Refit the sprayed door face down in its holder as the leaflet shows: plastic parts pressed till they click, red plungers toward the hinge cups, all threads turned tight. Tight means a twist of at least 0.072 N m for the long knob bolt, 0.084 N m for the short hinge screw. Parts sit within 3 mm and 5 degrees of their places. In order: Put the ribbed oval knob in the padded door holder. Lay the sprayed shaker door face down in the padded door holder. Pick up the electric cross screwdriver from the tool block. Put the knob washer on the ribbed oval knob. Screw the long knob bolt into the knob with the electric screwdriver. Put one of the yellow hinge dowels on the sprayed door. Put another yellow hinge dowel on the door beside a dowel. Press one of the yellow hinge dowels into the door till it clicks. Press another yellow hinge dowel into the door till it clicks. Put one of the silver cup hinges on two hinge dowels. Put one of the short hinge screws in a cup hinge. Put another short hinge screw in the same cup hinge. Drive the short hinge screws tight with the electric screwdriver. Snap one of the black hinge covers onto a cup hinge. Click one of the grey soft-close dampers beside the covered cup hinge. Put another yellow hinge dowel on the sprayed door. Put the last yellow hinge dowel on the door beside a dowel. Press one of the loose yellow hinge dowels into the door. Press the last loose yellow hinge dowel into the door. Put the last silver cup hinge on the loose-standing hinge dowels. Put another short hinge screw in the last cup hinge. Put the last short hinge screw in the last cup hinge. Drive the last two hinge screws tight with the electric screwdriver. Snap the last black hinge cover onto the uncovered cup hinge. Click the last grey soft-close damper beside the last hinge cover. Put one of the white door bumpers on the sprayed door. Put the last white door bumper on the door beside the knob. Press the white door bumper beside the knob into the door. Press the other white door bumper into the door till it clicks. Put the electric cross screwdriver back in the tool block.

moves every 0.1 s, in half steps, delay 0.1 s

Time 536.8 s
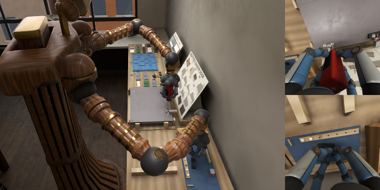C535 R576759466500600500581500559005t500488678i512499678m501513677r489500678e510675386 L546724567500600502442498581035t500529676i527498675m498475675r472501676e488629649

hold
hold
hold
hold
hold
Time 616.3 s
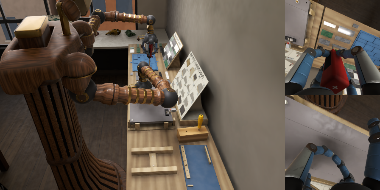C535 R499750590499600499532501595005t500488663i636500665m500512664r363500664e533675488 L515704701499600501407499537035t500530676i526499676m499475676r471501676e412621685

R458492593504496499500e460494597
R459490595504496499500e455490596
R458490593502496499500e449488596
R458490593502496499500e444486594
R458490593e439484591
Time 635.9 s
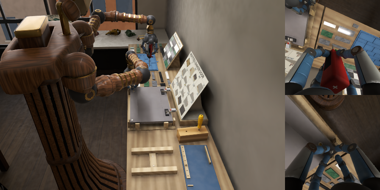C535 R476755644499600499486501599032t500474679i525500679m500526679r474500679e497670542 L515704701499600501407499537035t500530676i526499676m499476676r471501676e412621684

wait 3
Rt500505500i496500500m500495500r505500500
Rt500510500
Rt500505500i495500500m500495500r505500500
Rt500505500i495500500m500495500r505500500
Ri495500500m500495500r505500500
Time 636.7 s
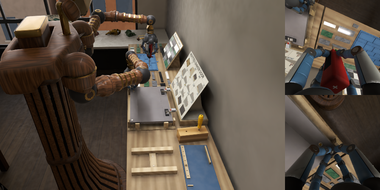C535 R476755644500600499486501599020t500482679i521500679m500521679r479500679e497670542 L515704701499600501407499537035t500530676i526499676m499476676r471501676e412621684

Rt500502499i498500499m500498499r502500499
Rt500502499i498500499m500497499r503500499
Rt500500501i498500500m500499500r501500500
Rt500500501
hold
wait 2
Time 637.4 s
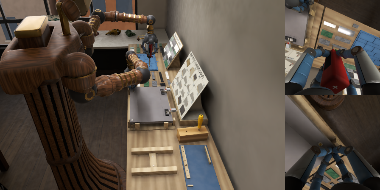C535 R476755644500600499486501599013t500484679i516500679m500516679r484500679e497670542 L515704701499600501407499537035t500530676i526499676m499476676r471501676e412621684

hold
hold
Rt500496500i504500500m500503500r497500500
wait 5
R497490497
R497474497
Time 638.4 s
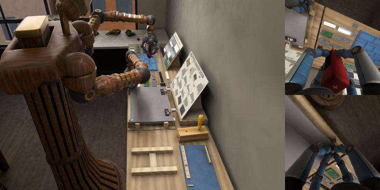C535 R476755644500600499486501599019t500480679i519500679m500519679r481500679e497670542 L515704701499600501407499537035t500530676i526499676m499476676r471501676e412621684

R499458496
R499450496
R499454498
R499464503e493476511
R499478503
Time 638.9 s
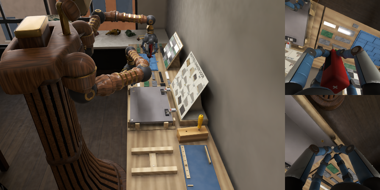C535 R476745644500600500486500599019t500480679i519500679m500519679r481500679e499666542 L515703701499600501407499537035t500530676i526499676m499476676r471501676e412621684

hold
hold
hold
Rt500503499i501501501m500501501r499500501
Rt500512498i501502502m500504504r496501504
Rt500533490i507503508m500503506r497502506
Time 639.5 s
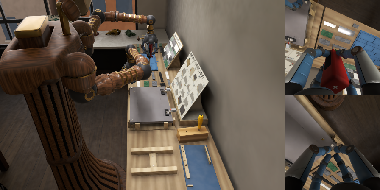C535 R476742644500600499486501599019t500481679i520500679m500520679r480500679e499663543 L515704701499600501407499537035t500530676i526499676m499476676r471501676e412621684

Rt500541483i508504508m499510509r490503508
Rt500533483i509504507m499504505r496503505
Ri504502503
Ri502501501m500501500r498501501
Rt500504496i499500499m500499499r499500500
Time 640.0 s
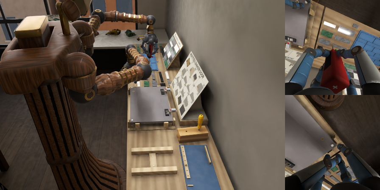C535 R476742645500600499486501599000t500524664i532505690m499531689r471504688e499663543 L515704701499600501407499537035t500530676i526499676m499476676r471501676e412621684

Rt500498501i494498491m500492491r504499492
Rt500485511i496496471m501494471r508497471
Rt500480513i500496453m501502451r499497452
Ri511497456m501504456r487498455
Rt500482511i513499475m501496464r484499475
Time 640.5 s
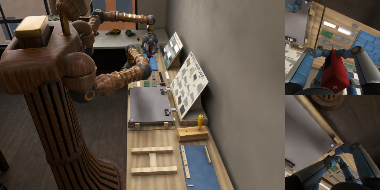C535 R476742644500600499486501599000t500521667i521501658m499535668r482501658e499663543 L515704701499600501407499537035t500530676i526499676m499476676r471501676e412621684

Rm500504489
Rt500494503i504500497m500503496r496500498
Rm500503498
R499498496502504499500t500498501
R499498496502512499500
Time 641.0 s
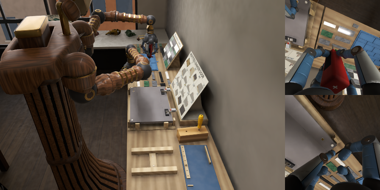C535 R476742644500600499486501599014t500500679i534500632m500534633r466500632e499663543 L515704701499600501407499537035t500530676i526499676m499476676r471501676e412621684

R499498496500520500500
R497500497500526500500
R497502497500532500500
R499502496500534500500
R499502496500536500500
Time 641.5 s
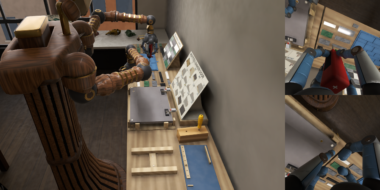C535 R476743645500600500507500600015t500500679i534500632m500534632r466500632e499665542 L515704701499600501407499537035t500530676i526499676m499476676r471501676e412621684

R499502496500536500500e491498510
R497502497500536500500
R497500497500536500500
R497502497500536500500
R499502496500536500500
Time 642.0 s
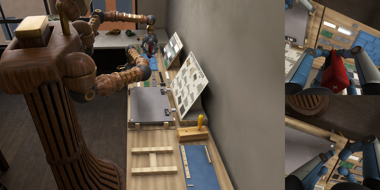C535 R476744644499600500540501592015t500500679i534500632m500534632r466500632e499666542 L515704701499600501407499537035t500530676i526499676m499476676r471501676e412621684

R499502496500532500500
R499500496501528497500
R499504496501522497500
R499514496500514500500
R497514497
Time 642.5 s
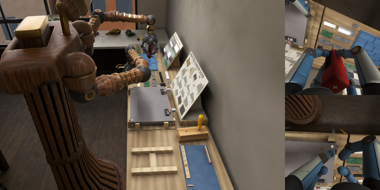C535 R476745644500600500565500576015t500500679i534500632m500534632r466500632e498668542 L515704701499600501407499537035t500530676i526499676m499476676r471501676e412621684

R497506497500502500500
hold
hold
R499498496
hold
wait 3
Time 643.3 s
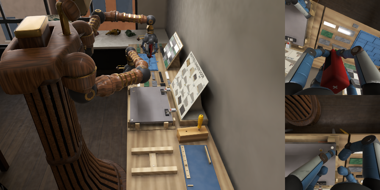C535 R476747644500600499567501574015t500500679i534500632m500534632r466500632e498669542 L515704701499600501407499537035t500530676i526499676m499476676r471501676e412621684

hold
R496512495
R496526495
R496530495e489508504
R496524495
R496518495
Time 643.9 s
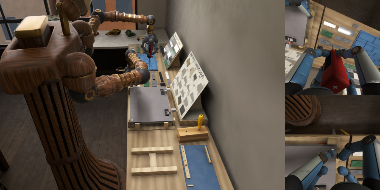C535 R475753644500600499567501574015t500500679i534500632m500534632r466500632e497671542 L515703701499600501407499537035t500530676i526499676m499476676r471501676e412621684

R498514494
R499520496
R499526498t500498501
R502526499
Rt500495502
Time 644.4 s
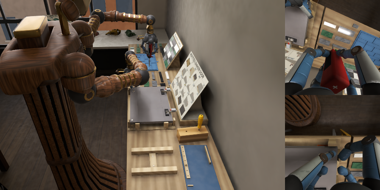C535 R475755643500600499567501574011t500503677i534500632m500534632r466500632e496672542 L514703700499600501407499537035t500530676i526499676m499476676r471501676e412621684

Rt500494503
R503520501
R502508499t500496503
R502492499t500495503
R501474497t500494503
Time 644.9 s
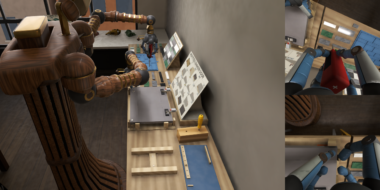C535 R475754644500600499567501574014t500501678i534500632m500534632r466500632e496672542 L515704701499600501407499537035t500530676i526499676m499476676r471501676e412621684

R499460496t500496502
R496458495t500501499
R496468495t500503498
hold
R499494498e494490506
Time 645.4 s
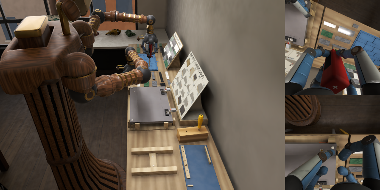C535 R475746644500600500567500574016t500499679i534500632m500534632r466500632e498669542 L515703701499600501407499537035t500530676i526499676m499476676r471501676e412621685

Rt500501500
hold
hold
hold
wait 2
R498498475
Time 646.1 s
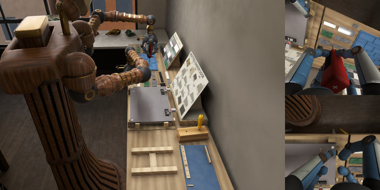C535 R475746644500600500567500574015t500500679i534500632m500534632r466500632e499668542 L515703701499600501407499537035t500530676i526499676m499476676r471501676e412621684

R500498451
R505498428
R504498414e553516441
R502496404e555514434
R502496397e553516428
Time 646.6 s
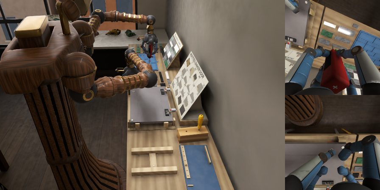C535 R476746630500600500567500574015t500500679i534500632m500534632r466500632e509671530 L515703701499600501407499537035t500530676i526499676m499476676r471501676e412621685

R504498397e549516428
R504498397e544514427
R503498395e540512427
R503496395e537512424
R503498395e532514423 Lt499478487m500530481
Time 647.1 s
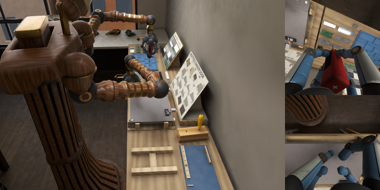C535 R477745603500600501567499574015t500500679i534500632m500534632r466500632e524675508 L515703701499600501407499537035t500530676i526499676m499476676r471501676e412621685

R503498395e530512422 Lt499478487
R503498395e527508421 Lt499478488
R503498395e522510418
R503498395e519510415
R503498395e516506414
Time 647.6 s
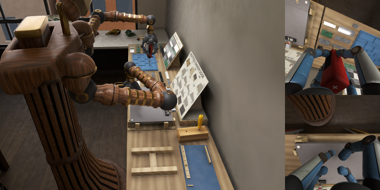C535 R479745574500600501567499574015t500500679i534500632m500534632r466500632e532679484 L515703701499600501407499537035t500530676i526499676m499476676r471501676e412621685

R504498397e514500414
R505498399e511498411
R504498408e507498417
R503500423e503498431
R501508449
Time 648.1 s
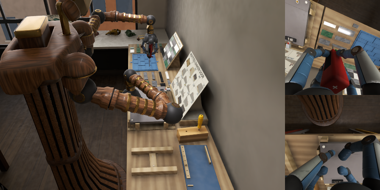C535 R480744548500600501567499574015t500500679i534500632m500534632r466500632e536679459 L515703701499600501407499537035t500530676i526499676m499476676r471501676e412621685

R501516474
R500512489
hold
hold
hold
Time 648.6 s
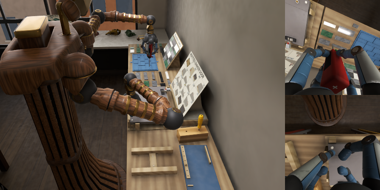C535 R480747541500600500567500574015t500500679i534500632m500534632r466500632e535680452 L515704701499600501407499537035t500530676i526499676m499476676r471501676e412621685

hold
hold
hold
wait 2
R499516496
R500530494
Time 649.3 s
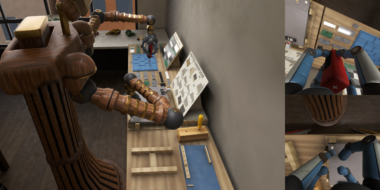C535 R480747540500600499567501574015t500500679i534500632m500534632r466500632e535680453 L515704701499600501407499537035t500530676i526499676m499476676r471501676e412621685

R498532494
R497526497
R497520497
R499516496
R499520496
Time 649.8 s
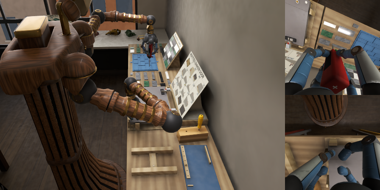C535 R480754540500600499567501574013t500501678i534500632m500534632r466500632e534684451 L515703701499600501407499537035t500530676i526499676m499476676r471501676e412621685

R501526497t500497502
R503524501t500495503
R505524502t500492504
Rt500491505
R506520504t500490506
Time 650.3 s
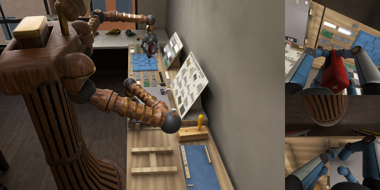C535 R479755539500600499567501574009t500506675i534500632m500534632r466500632e534685450 L514703700499600501407499537035t500530676i526499676m499476676r471501676e412621684

R505508502e503496501
R505492502t500489506
R502476499
R497462497t500492504
R496460495t500502499
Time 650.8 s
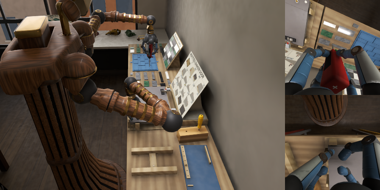C535 R481753540500600499567501574019t500495681i534500632m500534632r466500632e535683451 L515704701499600501407499537035t500530676i526499676m499476676r471501676e412621685

R496472495t500506497
R497486497
Rt500503498
hold
hold
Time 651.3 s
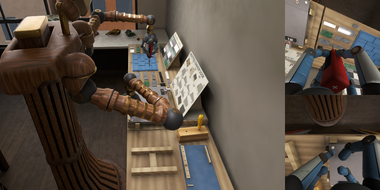C535 R480746540500600500567500574015t500500679i534500632m500534632r466500632e535681452 L515703701499600501407499537035t500530676i526499676m499476676r471501676e412621685

hold
hold
hold
R507494483 L500474494
R515490465e503484459 L503456484500502500500
R526492440e500480428 L511464452500506500500
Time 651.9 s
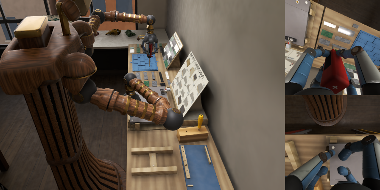C535 R481746539500600499567501574015t500500678i534500632m500534632r466500632e535680450 L515702701499600501407499537035t500530676i526499676m499476676r471501676e412620684

R534496420e493480403 L520486417500508500500e527490497
R538498410e484478387 L528500399501510502500e537494496
R542498407e475472381 L529502395501510502500e542498494
R542498407e468470380 L529506395500510500500e542504494
R542496407e461468382 L528506397499512498500e546502492
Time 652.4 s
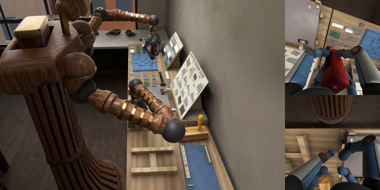C535 R491745518500600500567500574015t500500678i534500632m500534632r466500632e532674423 L521699680499600502410498544035t500530676i526499676m499476676r471501676e418617683

R542496407e453464383 L527504395497512499500e551498488
R541498405e446460388 L527504395498510501500e557502488
R542498403e439460392 L529504395498510501500e564506488
R543498404e433460399 L528504393500512500500e567506485
R543498404e429458406 L529504395500512500500e568506483
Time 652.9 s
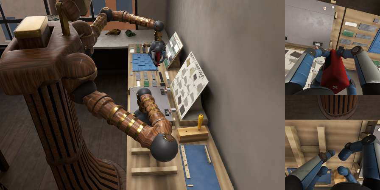C535 R503744493500600500567500574015t500500678i534500632m500534632r466500632e518664390 L529701652499600502415498553035t500530676i526499676m499476676r471501676e431616681

R541498405e426458416 L529504395499510498500e570504477
R542498407e424460423 L529504395497510499500e573502472
R543498406e426460433 L527504395498512501500
R543498404 L528504397500512500500
R543498404 L529504396499510498500
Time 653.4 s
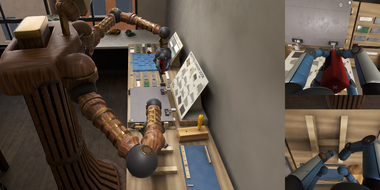C535 R515744467499600500567500574015t500500678i534500632m500534632r466500632e496653367 L538703623499600502421498562035t500530676i526499676m499476676r471501676e449616674

R542498407 L529506396499510498500e580512457
R540496410 L528506397500510500500e579510453
R535496420 L528504397498512501500e576508450
R529498433 L528504397497512499500e578512443
R521498450 L528504397499510498500e574510440
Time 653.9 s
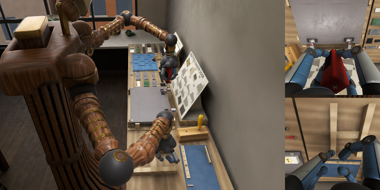C535 R527744442499600500567500574015t500500678i534500632m500534632r466500632e477645355 L546706594499600502428498570035t500530676i526499676m499476676r471501676e470619662

R513498466 L528506397499510498500e573512436
R507498483 L528504399499512498500e571510431
L526504400499512498500e568514427
L526504400499510498500e565516424
L526506400497510499500e561516421
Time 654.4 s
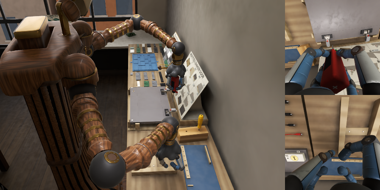C535 R531744434499600500567500574015t500500678i534500632m500534632r466500632e473643353 L555708566500600502436498577035t500530676i526499676m499476676r471501676e490621645

L526506398497510499500e558514416
L526504398499510498500e554518413
L528502399499512498500e551522410
L528504399499512498500e545516406
L526506400499510498500e540516403
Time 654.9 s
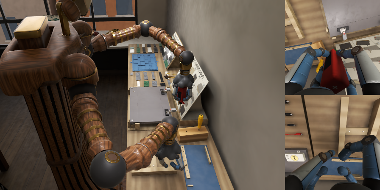C535 R531744434500600500567500574015t500500678i534500632m500534632r466500632e473642353 L564710537499600502444498583035t500530676i526499676m499476676r471501676e505625622

L525504402499510498500e536518403
L522506412499510498500e528522412
L517512428499508496500e522522424
L510522461e513520453
R497496503 L503526490499502498500e505516479
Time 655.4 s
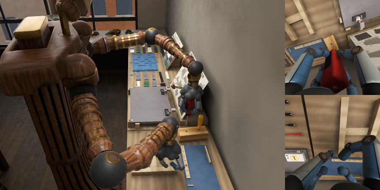C535 R531744434500600500567500574015t500500678i534500632m500534632r466500632e473643353 L571713512499600502452498588035t500530676i526499676m499476676r471501676e514630598

L498516505
hold
L496496501
hold
hold
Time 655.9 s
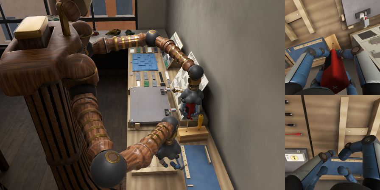C535 R531744434500600500567500574015t500500678i534500632m500534632r466500632e473643353 L571718510500600502453499588035t500530676i526499676m499476676r471501676e514631596

hold
hold
hold
hold
hold
hold
